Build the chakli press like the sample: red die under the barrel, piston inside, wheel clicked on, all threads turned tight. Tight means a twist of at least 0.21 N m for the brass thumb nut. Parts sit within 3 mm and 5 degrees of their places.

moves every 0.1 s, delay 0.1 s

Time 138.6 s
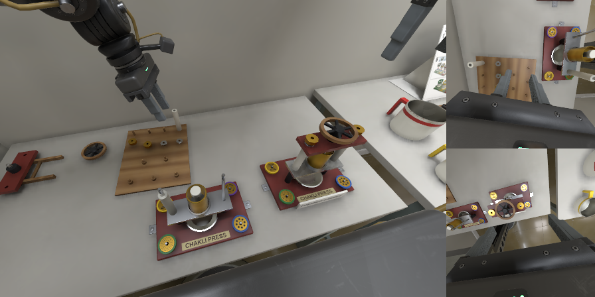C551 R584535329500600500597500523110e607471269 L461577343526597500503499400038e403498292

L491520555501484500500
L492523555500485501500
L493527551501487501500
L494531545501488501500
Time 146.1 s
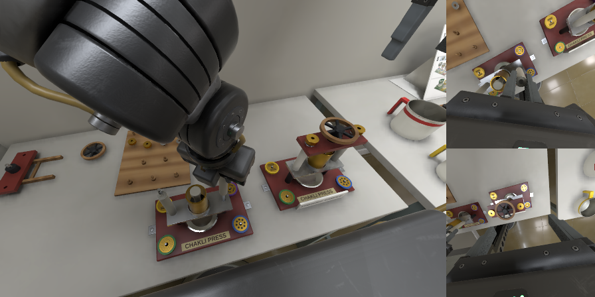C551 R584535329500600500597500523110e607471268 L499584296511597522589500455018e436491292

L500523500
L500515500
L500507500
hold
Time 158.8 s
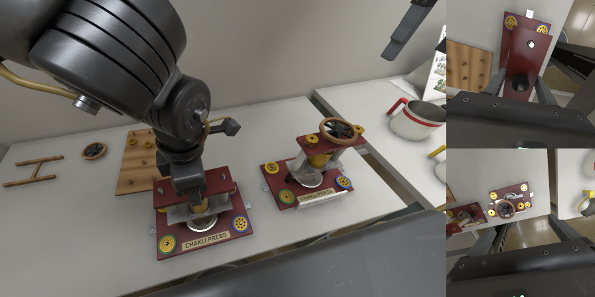C551 R584535329500600500597500523110e607471269 L483587292500600500523500403067e426490291

L500498499
L500491499
L499481500
L499466501e492480479
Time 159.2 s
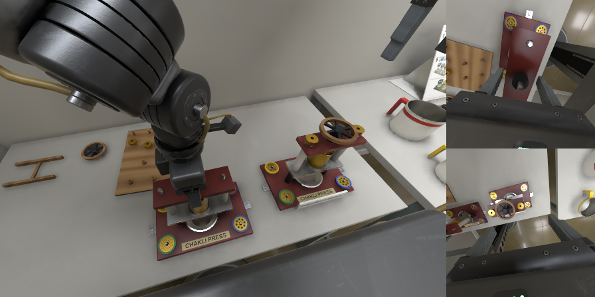C551 R584535329500600500597500523110e607471269 L483585292500600500523500403070e426489290

L498457503e490476473
L488468518500498500500
L478485536500496500500
L472501547500495500500
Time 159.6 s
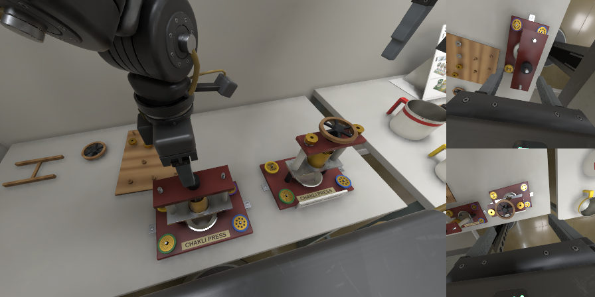C551 R584534329500600500597500523110e607471269 L481570296500600500524500403070e421481282

L471511549500495500468
L471516547500494500500
L472518545501494501500
L473521544501494501500e497516514
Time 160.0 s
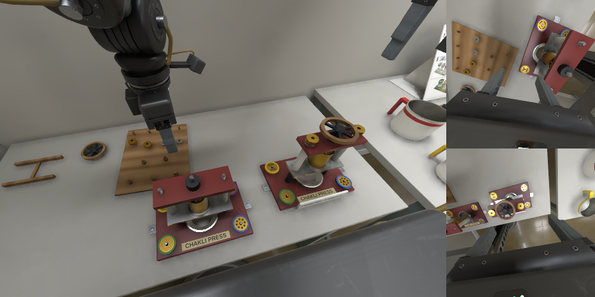C551 R584534329500600500597500523110e607471269 L468574318500600499533499406058e415486286

L474523544501494500500e499517515
L474526544501493500500
L474528543501493501500
L475531541500494501500
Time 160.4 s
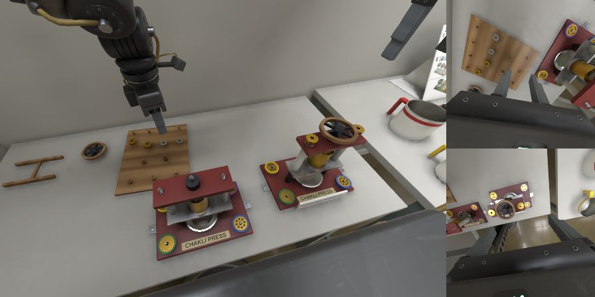C551 R584535329500600500597500523110e607471269 L457584337500600499542499409038e414494292

L476534540501494500500
L478537537501494500500
L480540534501494500500
L484542527501495501500
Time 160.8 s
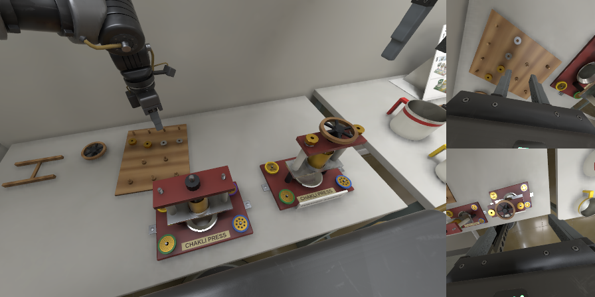C551 R584535329500600500597500523110e607471269 L447599354500600499550499414038e416506301

L489542519501496501500e502537516
L495533511e499530511
L498519504501499500500
L500508500
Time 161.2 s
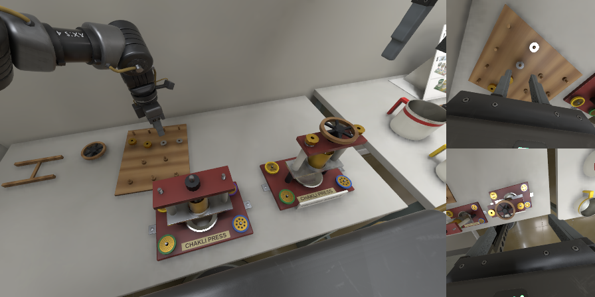C551 R584535329500600500597500523110e607471269 L443614361500600499554500416038e417521307

L500502499
hold
hold
L500511500
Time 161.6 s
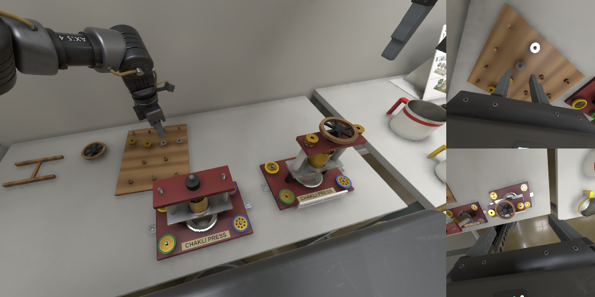C551 R584534329500600500597500523110e607471269 L443615361500600500555500416038e416522308

L500522500
L500529500
L500529500
L500524500
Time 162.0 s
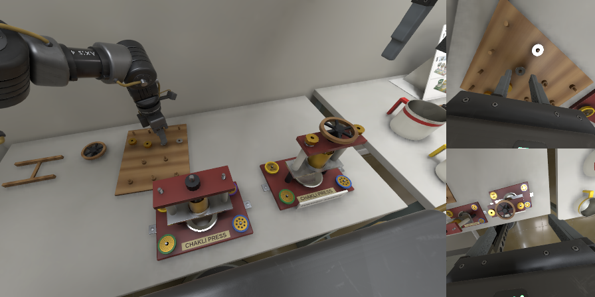C551 R584534329500600500597500523110e607471269 L443624361500600500555500416038e416527309

L500515500
L500507500
hold
hold
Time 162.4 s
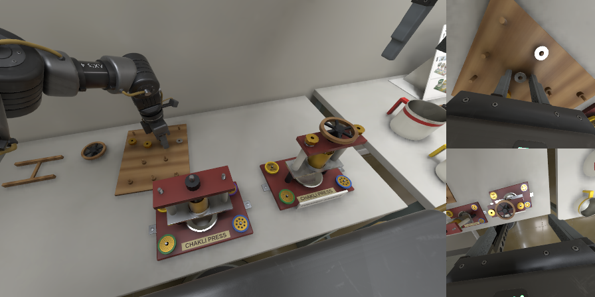C551 R584534329500600500597500523110e607471269 L443630361500600500555500416038e417532311

L500499499500500500477
hold
hold
hold
hold
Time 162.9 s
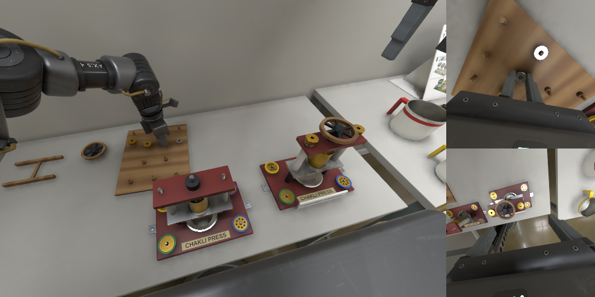C551 R584534329500600500597500523110e607471269 L443630361500600500555500416022e416532311

L500500500500500500491
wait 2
L500492500
L500483500
L500471499500499500500
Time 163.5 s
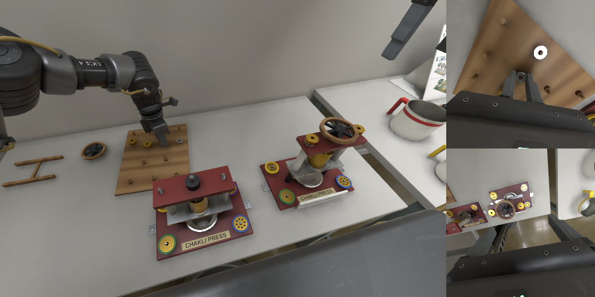C551 R584534329500600500597500523110e607471269 L443628361500600500555500416021e416532310

L501462496500498500500
L503454490499497500500
L506451483499496500500
L508452476500495500500
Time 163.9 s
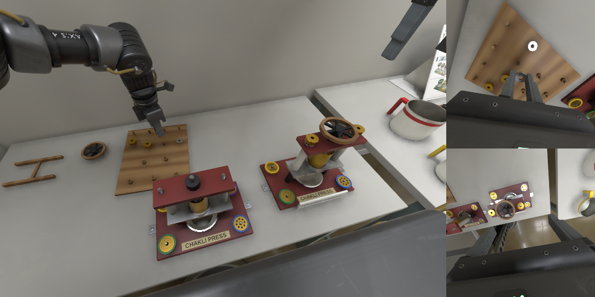C551 R584534329500600500597500523110e607471269 L444611358500600500558500418021e415521307

L510455471500495500500
L512459466499494500500
L514463462499494500500
L515467459499494500500
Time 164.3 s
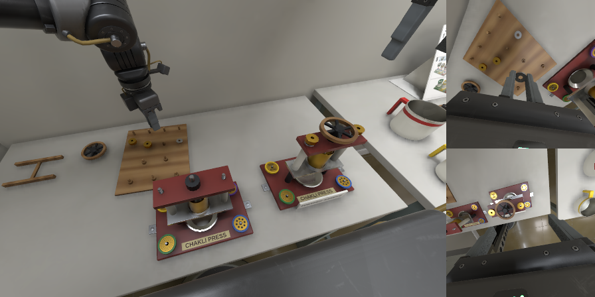C551 R584534329500600500597500523110e607471269 L448594347500600501563501423021e410507300

L515471457499494500500e492473479
L516474454499493500500e493473479
L517476452499493499500e494478481
L518479451499494499500
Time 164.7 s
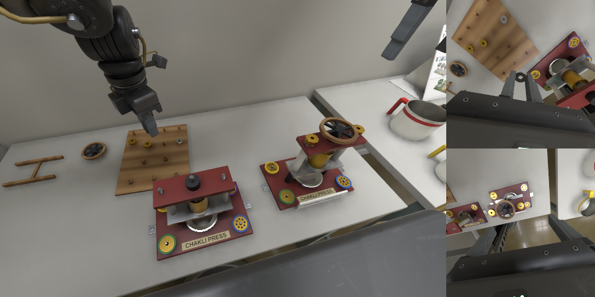C551 R584535329500600500597500523110e607471269 L454581329499600501570501429021e406495291

L517484451499495500500
L518488450499495500500
L518492449499495500500
L518500450499495500500e505492494
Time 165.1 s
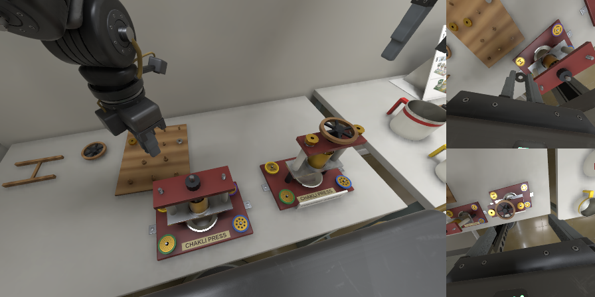C551 R584535329500600500597500523110e607471269 L462573305500600501576501436021e404489284

L517507455499495500500e508495499
L512513470e507501505
L506515485498499499500e505506508
L502511495
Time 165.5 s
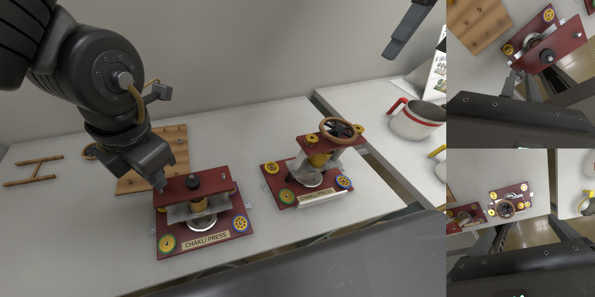C551 R584534329500600500597500523110e607471269 L467576289499600501580501440021e407486284

hold
hold
hold
hold
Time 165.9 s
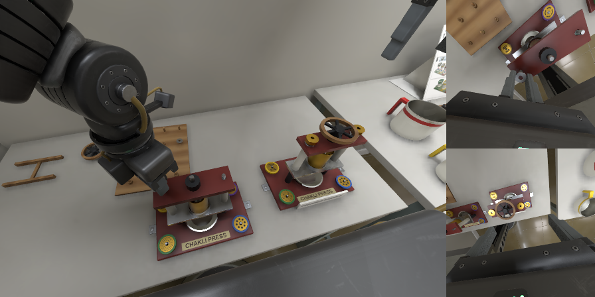C551 R584535329500600500597500523110e607471269 L468578288500600499580500440021e407488285

L500500500
L500502500
L500506500
L500509499
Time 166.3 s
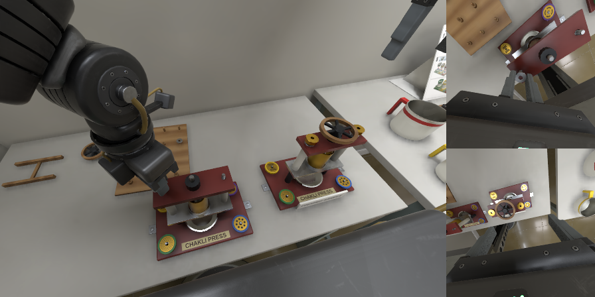C551 R584535329500600500597500523110e607471269 L468578288500600499580500440021e407488285

L500509499
L500508500501499500500
L500508500
L500506500500500500500
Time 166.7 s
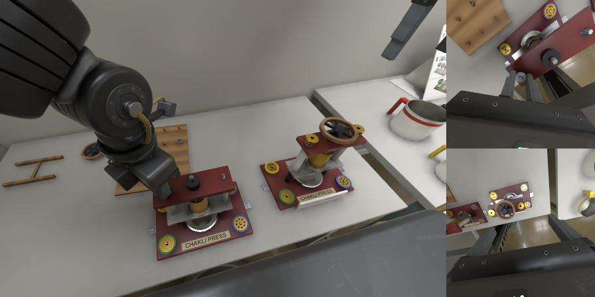C551 R584535329500600500597500523110e607471269 L468582288500600500580500441021e408490287

hold
hold
L500500500500500500515
hold
hold
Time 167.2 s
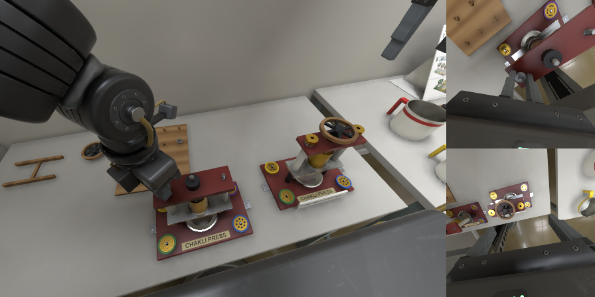C551 R584535329500600500597500523110e607471269 L468583288500600500580500440021e409491288

hold
L499499500
L499492500
L499484503
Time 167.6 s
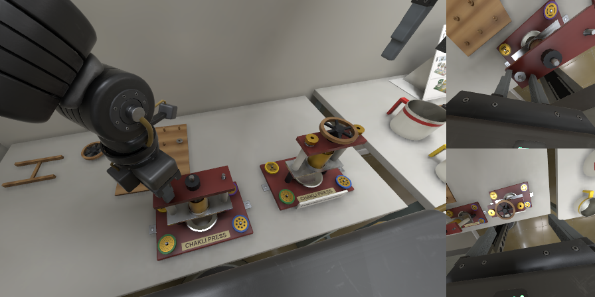C551 R584535329500600500597500523110e607471269 L468583288500600500580500440036e409491288

L498481516500498500500
L496484532500495500500
L494494545500493500500
L492505551500492500500e503509509
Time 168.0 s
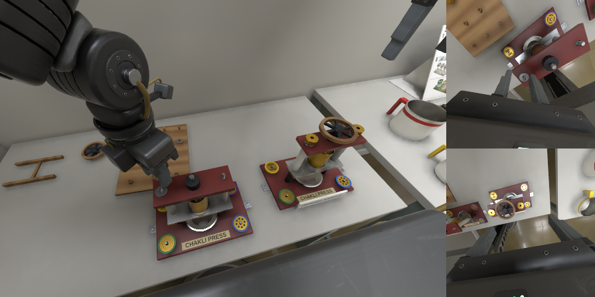C551 R584534329500600500597500523110e607471269 L467576295500600500582500443036e407489286

L492512552500491500500e507512513
L492515552501491500500e509515516
L492517551501490500500e511517517
L493520550501490500500
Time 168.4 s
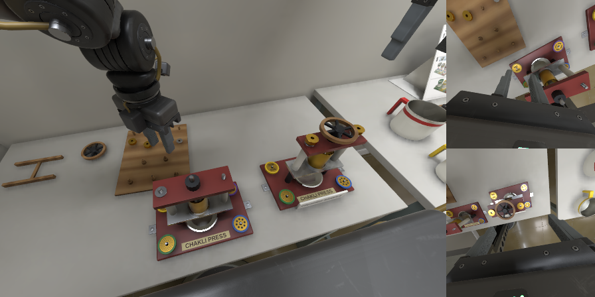C551 R584535329500600500597500523110e607471269 L464580317500600499589499454036e409494291

L493522549501489500500
L493524548501489501500
L493526547501490501500
L494529546501490500500
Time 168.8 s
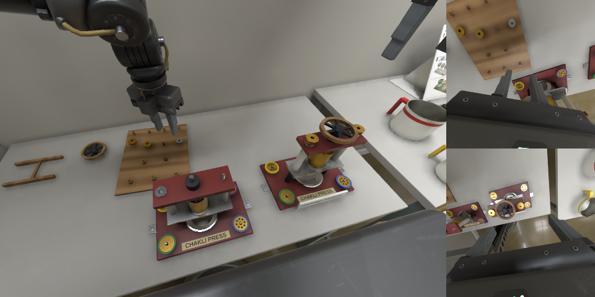C551 R584534329500600500597500523110e607471269 L461588338500600499595500469036e415503299

L494533544501491500500
L494536540501492500500
L496538532501493500500
L497538523501494500500
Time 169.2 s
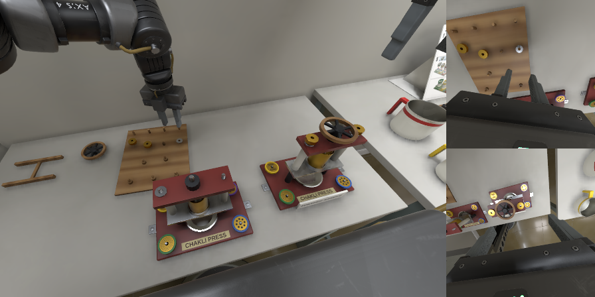C551 R584534329500600500597500523110e607471269 L458602357500600499598499482036e424516307

L499530513501496501500
L500519505501497501500
L500509501
hold
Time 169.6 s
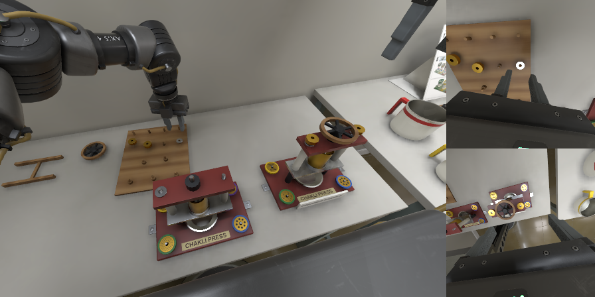C551 R584534329500600500597500523110e607471269 L458613363500600499599500488036e429526310

hold
hold
L500510499
L500521499
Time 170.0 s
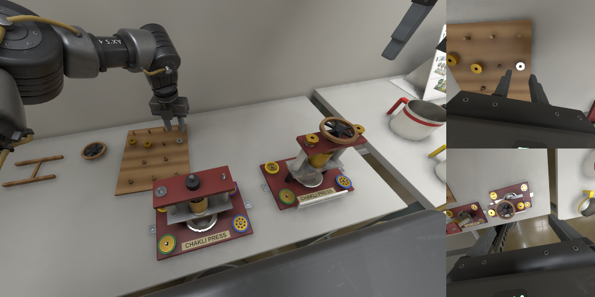C551 R584534329500600500597500523110e607471269 L458615363500600500599500489036e429527311

L500529499
L500531500
L500524500
L500514500
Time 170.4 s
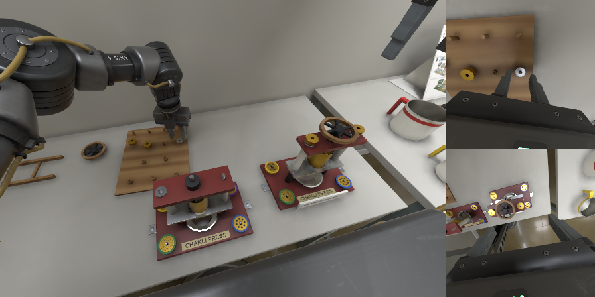C551 R584534329500600500597500523110e607471269 L458626363500600499599500489036e429534312

L500506499
hold
hold
L500499500500500499479
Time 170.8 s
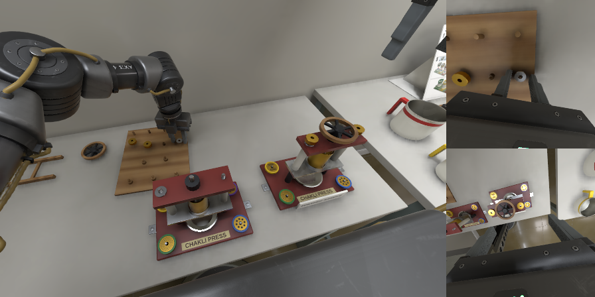C551 R584534329500600500597500523110e607471269 L457630363500600500599500489036e428537313

hold
hold
hold
hold
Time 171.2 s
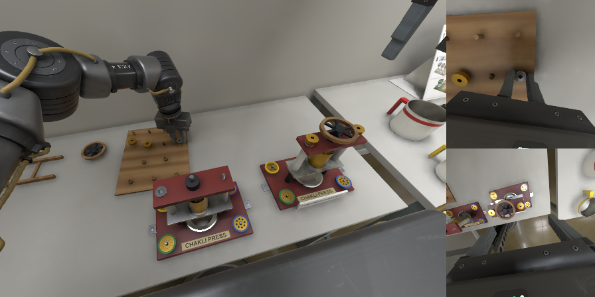C551 R584534329500600500597500523110e607471269 L458630363501600500599499489022e428537313

hold
L499500500500500500491
hold
L500500500
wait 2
L500492500
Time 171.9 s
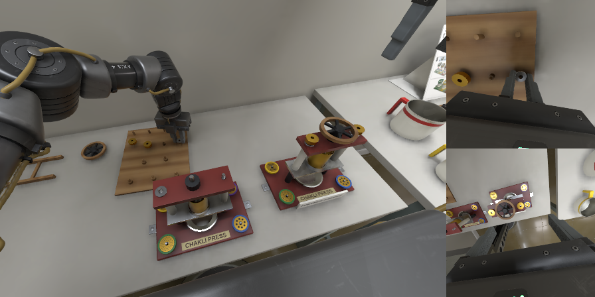C551 R584534329500600500597500523110e607471269 L458630363500600500599500489021e428537313

L500483500
L500470499500499500500
L502460496500497500500
L506453490500495500500e498464491
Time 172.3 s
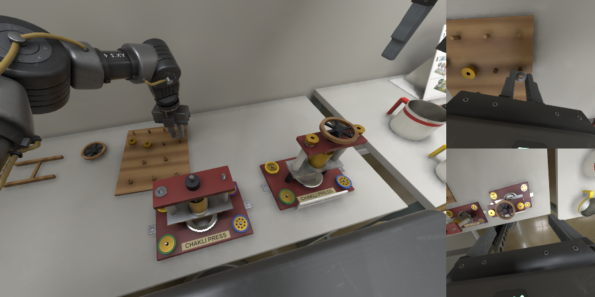C551 R584534329500600500597500523110e607471269 L458623363501600500599499489021e427532312

L510450484500494500500
L514451477500493500500
L517455472499493500500
L520458468499492500500e501464484
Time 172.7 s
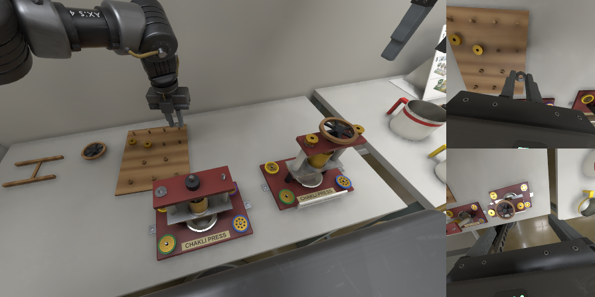C551 R584535329500600500597500523110e607471269 L462600355500600501600500499021e425517307

L522464465499491500500e502467484
L525467462499491500500e502470484
L526470460500491500500e504471483
L526474458500491500500e505476485
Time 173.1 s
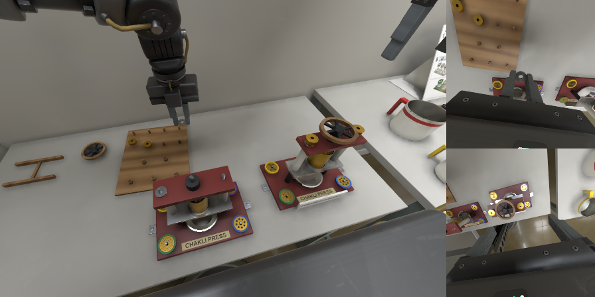C551 R584535329500600500597500523110e607471269 L472584340500600501599500512021e425503300

L527477457499490500500e505482488
L528480456499491500500e508485490
L529484455499491500500e512481486
L530488454499492500500e514482487
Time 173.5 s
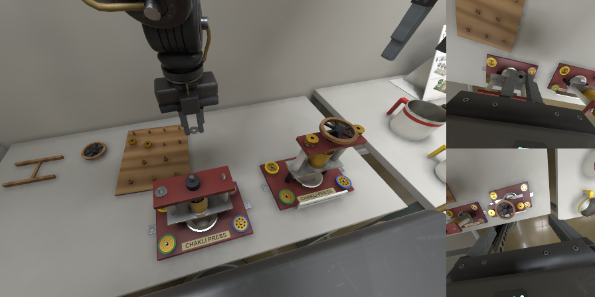C551 R584535329500600500597500523110e607471269 L484575321500600501597500526021e427493294

L530492454499492499500e515489492
L529500455499493499500
L526508460499494500500
L518514473499496500500
